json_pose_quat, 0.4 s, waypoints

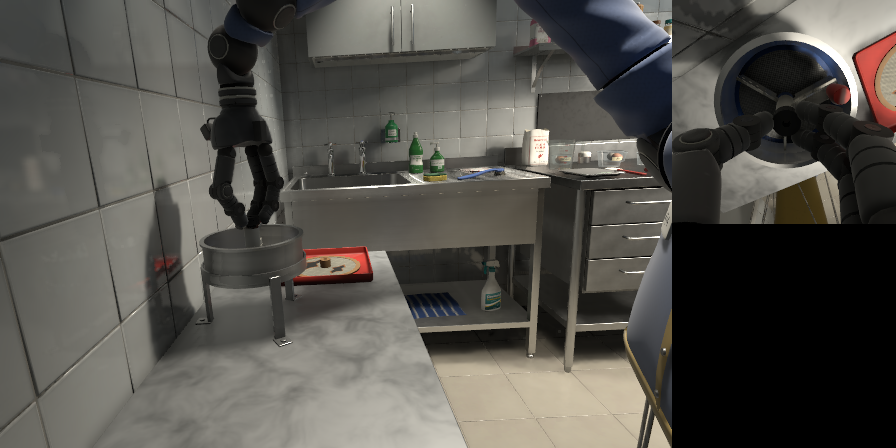R 756 7 1017, 0 0 -100, -17 -99 0, 19, tips 0 -22 176, 15 21 178, -15 19 177. Camera 345 583 1147, 39 -89 -22, -92 -39 -5
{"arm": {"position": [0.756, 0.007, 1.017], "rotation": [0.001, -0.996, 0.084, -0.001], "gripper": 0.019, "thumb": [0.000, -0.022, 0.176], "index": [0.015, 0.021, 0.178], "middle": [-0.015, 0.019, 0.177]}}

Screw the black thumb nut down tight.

{"arm": {"position": [0.758, 0.006, 1.017], "rotation": [0.002, -0.909, 0.417, -0.001], "gripper": 0.002, "thumb": [0.000, 0.010, 0.161], "index": [0.015, -0.005, 0.167], "middle": [-0.015, -0.002, 0.168]}}
